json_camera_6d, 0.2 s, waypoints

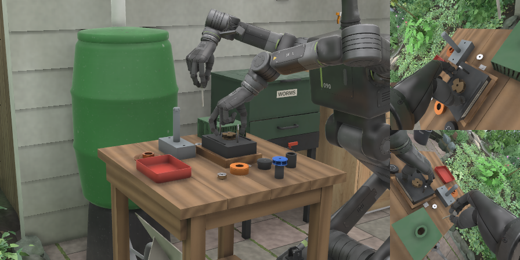R 27 -154 1805, -1 97 26, -57 21 -80, 3, tips 15 38 124, 24 54 125, 6 58 125, -10 42 56, -22 41 51. L 104 1 1667, -1 97 25, 100 -2 9, 64, tips 15 -7 125, 24 -86 125, 6 -86 125, -10 -40 66, -22 -39 59. Base. Camera 519, 1 -97 -26
{"right": {"position": [0.027, -0.154, 1.805], "rotation": [0.823, 0.150, -0.548, -0.568, 0.207, -0.796], "gripper": 0.003, "thumb": [0.015, 0.038, 0.124], "index": [0.024, 0.054, 0.125], "middle": [0.006, 0.058, 0.125], "ring": [-0.010, 0.042, 0.056], "little": [-0.022, 0.041, 0.051]}, "left": {"position": [0.104, 0.001, 1.667], "rotation": [-0.087, -0.253, 0.964, 0.996, -0.016, 0.086], "gripper": 0.064, "thumb": [0.015, -0.007, 0.125], "index": [0.024, -0.086, 0.125], "middle": [0.006, -0.086, 0.125], "ring": [-0.010, -0.040, 0.066], "little": [-0.022, -0.039, 0.059]}, "base": [0.000, 0.000, 0.000]}

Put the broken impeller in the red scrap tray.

{"right": {"position": [0.027, -0.148, 1.808], "rotation": [0.822, 0.153, -0.548, -0.569, 0.209, -0.795], "gripper": 0.000, "thumb": [0.017, 0.055, 0.118], "index": [0.022, 0.045, 0.121], "middle": [0.006, 0.049, 0.121], "ring": [-0.010, 0.042, 0.056], "little": [-0.022, 0.042, 0.050]}, "left": {"position": [0.104, 0.007, 1.669], "rotation": [-0.087, -0.255, 0.963, 0.996, -0.016, 0.086], "gripper": 0.065, "thumb": [0.015, -0.007, 0.125], "index": [0.024, -0.086, 0.125], "middle": [0.006, -0.086, 0.126], "ring": [-0.010, -0.040, 0.066], "little": [-0.021, -0.039, 0.060]}, "base": [0.000, 0.000, 0.000]}
